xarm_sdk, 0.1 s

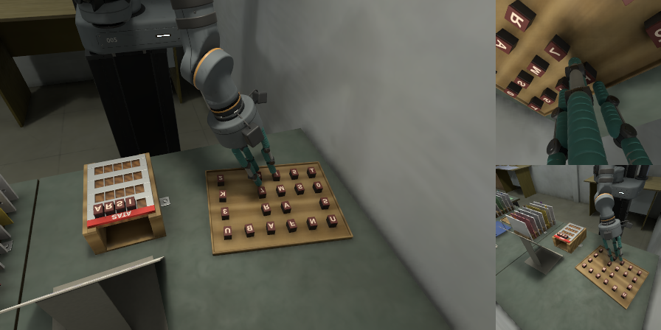R 549 254 33, 9 39 -92, -22 -89 -40, 38. Camera 1000 28 562, -65 27 -71, 34 94 5
arm.set_servo_cartesian([549.1, 253.7, 33.3, -156.6, 0.3, -13.5])
arm.set_gripper_position(253)

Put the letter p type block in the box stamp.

arm.set_servo_cartesian([549.1, 253.7, 33.4, -156.5, 0.3, -13.5])
arm.set_gripper_position(163)
